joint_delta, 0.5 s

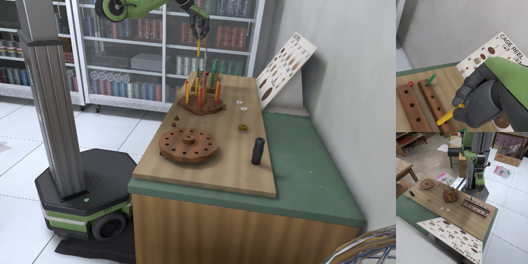R joints -1 10 113 -72 14, 488 -225 972, 6 -3 -100, 98 -18 7, 0, tips 15 39 124, 24 54 125, 6 54 125, -11 43 56. Torso joints 872. Base. Camera -275 -1229 1169, 55 69 -48, 80 -59 7

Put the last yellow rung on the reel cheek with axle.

R382701549538773499t501507498i499496498m500497499r500500500 B500500500
